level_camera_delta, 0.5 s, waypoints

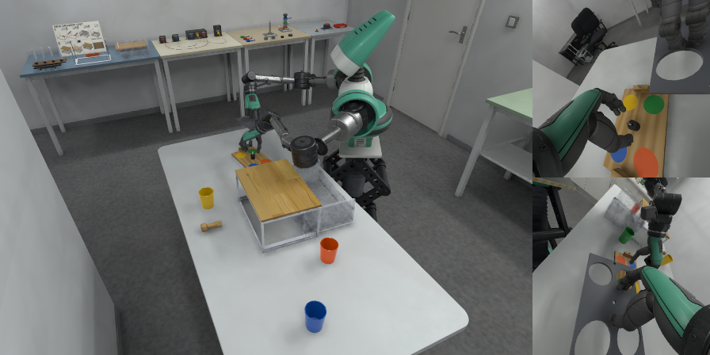R -66 808 1611, 1 100 -1, 20 -1 -98, 52, tips 15 12 125, 23 74 125, 6 83 125, -10 42 56, -22 42 51. L -86 866 1420, 0 100 1, 96 0 -29, 44, tips 15 -16 124, 23 -76 126, 7 -76 125, -10 -41 60, -22 -40 54. Base. Camera 930, -1 59 81, 100 2 0

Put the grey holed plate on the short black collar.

R498506477500500500485t502530494i499485497m499486497r500500500l501500500 L480415436502465503505t501502500i500496500m500496500r500501507l501501505 B500500500
